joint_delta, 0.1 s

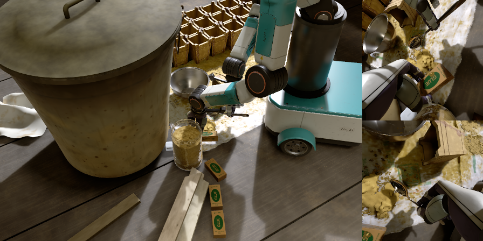R joints 31 10 -73 70 12 -60 162, 273 66 58, -2 65 -76, -12 -76 -64, 0, tips 15 41 121, 23 54 121, 6 55 122, -8 29 64, -17 31 56. L joints 23 22 -35 71 25 -44 -58, 381 192 42, 2 45 -89, -19 88 44, 36, tips 15 -19 122, 24 -71 123, 6 -71 122, -8 -28 65, -16 -31 57. Torso joints 6. Camera 183 1193 1204, 18 -67 -72, -98 -22 -4

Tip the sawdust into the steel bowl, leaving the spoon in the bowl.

R477488534459487560489500t502510496i499495498m500496498r500500499l500500501 L506485501466491518505485t501490498i499508499m500504499r500500498l501500501
